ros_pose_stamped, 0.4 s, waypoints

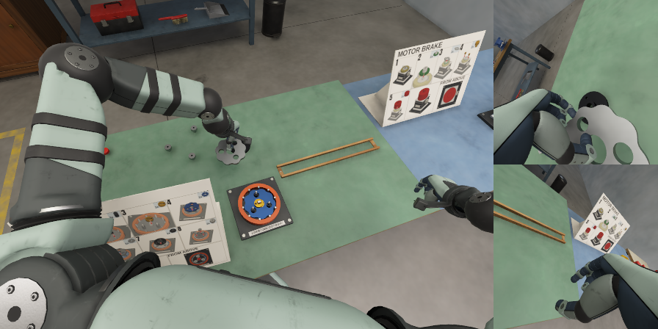R 421 -382 172, 1 0 -100, 98 -18 1, 20, tips 12 16 104, 13 62 105, 5 36 62, -8 34 55. L 537 149 104, -14 0 -99, -99 3 14, 18, tips 14 -16 93, 15 -56 92, 5 -38 53, -8 -36 47. Base. Head 12 60. Camera 121 13 716, 49 10 -87, 21 -98 0
right_pose: {position: {x: 0.4214, y: -0.3819, z: 0.1719}, orientation: {x: 0.767, y: 0.642, z: 0.003, w: 0.004}}
right_gripper: {position: 0.0202}
right_thumb: {thumb_x: 0.0125, thumb_y: 0.0165, thumb_z: 0.1041}
right_index: {index_x: 0.0127, index_y: 0.0622, index_z: 0.1051}
right_middle: {middle_x: 0.0055, middle_y: 0.0363, middle_z: 0.0620}
right_ring: {ring_x: -0.0082, ring_y: 0.0339, ring_z: 0.0551}
left_pose: {position: {x: 0.5368, y: 0.1490, z: 0.1044}, orientation: {x: 0.695, y: -0.716, z: -0.050, w: 0.053}}
left_gripper: {position: 0.0182}
left_thumb: {thumb_x: 0.0139, thumb_y: -0.0160, thumb_z: 0.0931}
left_index: {index_x: 0.0147, index_y: -0.0561, index_z: 0.0918}
left_middle: {middle_x: 0.0051, middle_y: -0.0376, middle_z: 0.0530}
left_ring: {ring_x: -0.0082, ring_y: -0.0359, ring_z: 0.0470}
base: {forward: 0.0000, left: 0.0000, turn_left: 0.000}
head: {pan: 0.209, tilt: 1.048}

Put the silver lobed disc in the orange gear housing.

right_pose: {position: {x: 0.4206, y: -0.3822, z: 0.1721}, orientation: {x: 0.767, y: 0.642, z: 0.004, w: 0.004}}
right_gripper: {position: 0.0206}
right_thumb: {thumb_x: 0.0126, thumb_y: 0.0164, thumb_z: 0.1041}
right_index: {index_x: 0.0128, index_y: 0.0615, index_z: 0.1051}
right_middle: {middle_x: 0.0055, middle_y: 0.0362, middle_z: 0.0620}
right_ring: {ring_x: -0.0081, ring_y: 0.0341, ring_z: 0.0549}
left_pose: {position: {x: 0.4403, y: 0.0733, z: 0.1126}, orientation: {x: 0.849, y: -0.522, z: -0.043, w: 0.070}}
left_gripper: {position: 0.0027}
left_thumb: {thumb_x: 0.0139, thumb_y: -0.0290, thumb_z: 0.0851}
left_index: {index_x: 0.0167, index_y: -0.0431, index_z: 0.0858}
left_ring: {ring_x: -0.0082, ring_y: -0.0360, ring_z: 0.0469}
head: {pan: 0.207, tilt: 1.048}
